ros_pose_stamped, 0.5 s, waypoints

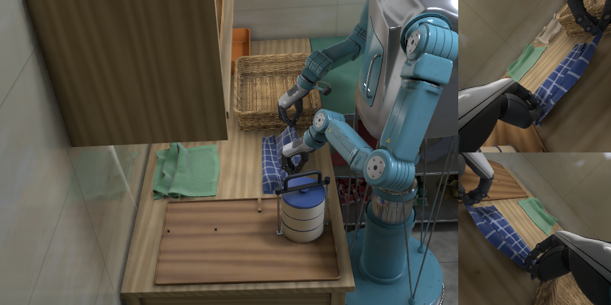R 336 -118 98, -6 -1 -100, 99 15 -6, 0, tips 16 43 123, 26 51 125, 3 51 125. L 335 99 71, -6 1 -100, -98 18 6, 0, tips 15 -48 121, 23 -53 124, 4 -51 123. Base. Camera 434 1413 1221, 6 -78 -63, -100 -2 -7
right_pose: {position: {x: 0.3356, y: -0.1181, z: 0.0983}, orientation: {x: -0.650, y: -0.759, z: 0.023, w: 0.023}}
right_gripper: {position: 0.0000}
right_thumb: {thumb_x: 0.0156, thumb_y: 0.0429, thumb_z: 0.1228}
right_index: {index_x: 0.0259, index_y: 0.0514, index_z: 0.1247}
right_middle: {middle_x: 0.0032, middle_y: 0.0507, middle_z: 0.1246}
left_pose: {position: {x: 0.3355, y: 0.0986, z: 0.0713}, orientation: {x: 0.642, y: -0.766, z: -0.024, w: 0.021}}
left_gripper: {position: 0.0000}
left_thumb: {thumb_x: 0.0146, thumb_y: -0.0483, thumb_z: 0.1205}
left_index: {index_x: 0.0225, index_y: -0.0531, index_z: 0.1240}
left_middle: {middle_x: 0.0043, middle_y: -0.0511, middle_z: 0.1228}
base: {forward: 0.0000, left: 0.0000, turn_left: 0.000}

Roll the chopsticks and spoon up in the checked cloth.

right_pose: {position: {x: 0.3845, y: -0.1200, z: 0.1170}, orientation: {x: -0.656, y: -0.752, z: 0.052, w: 0.046}}
right_thumb: {thumb_x: 0.0181, thumb_y: 0.0634, thumb_z: 0.1136}
right_index: {index_x: 0.0199, index_y: 0.0370, index_z: 0.1178}
right_middle: {middle_x: 0.0042, middle_y: 0.0441, middle_z: 0.1212}
left_pose: {position: {x: 0.3696, y: 0.0994, z: 0.0863}, orientation: {x: 0.648, y: -0.759, z: -0.053, w: 0.044}}
left_thumb: {thumb_x: 0.0177, thumb_y: -0.0624, thumb_z: 0.1137}
left_index: {index_x: 0.0197, index_y: -0.0409, index_z: 0.1179}
left_middle: {middle_x: 0.0046, middle_y: -0.0481, middle_z: 0.1209}
